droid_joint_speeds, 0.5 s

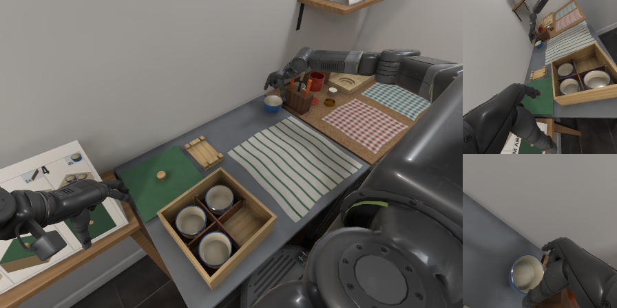R joints 63 49 -74 60 65 -41 20, 617 -410 89, 0 0 -100, 100 -4 0, 72, tips 15 -12 123, 15 106 124, 6 43 74, -10 40 66, -21 39 60. L joints 81 83 -84 96 121 -67 -60, 398 397 243, 0 -1 -100, -42 91 -1, 96, tips 15 12 123, 24 -105 125, 6 -107 125, -10 -40 66, -22 -39 60. Torso joints 374. Base. Camera 60 329 692, 50 -42 -75, -66 -75 -2

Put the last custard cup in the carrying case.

[-0.08, -0.07, 0.01, -0.13, 0.01, 0.11, -0.05, 0.25, 0.000, 0.000, 0.000, 0.000, 0.000, 0.000, 0.000, 0.000, 0.000, 0.000, 0.000, 0.000, 0.000, 0.000, 0.000, 0.00, 0.00, 0.00, 0.00, 0.00, 0.00, 0.00, 0.00, 0.000, 0.000, 0.000, 0.000, 0.000, 0.000, 0.000, 0.000, 0.000, 0.000, 0.000, 0.000, 0.000, 0.000, 0.000, 0.000, 0.000, 0.000, 0.000]
